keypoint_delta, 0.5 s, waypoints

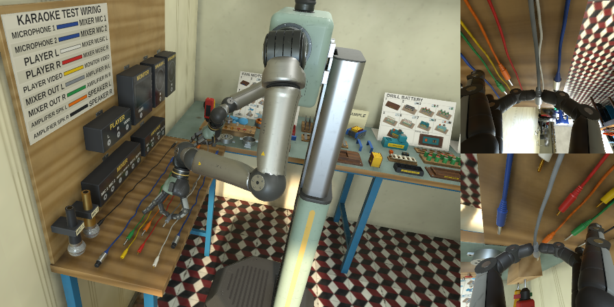R -51 776 1501, -22 88 43, -94 -8 -32, 7, tips 0 -15 130, 23 87 141, 0 10 131, -23 75 146. L -141 758 890, -17 91 -38, 93 3 -35, 7, tips 0 15 130, 23 -89 140, 0 -10 131, -23 -84 143. Base. Camera 821, 4 48 88, 100 -9 0

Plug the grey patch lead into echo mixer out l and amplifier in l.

R516443466482501493497502492t500516490i500496501m500478483r500503499 L519461535471501515489502519t500480486i500507504m500527478r500495497 B500500500
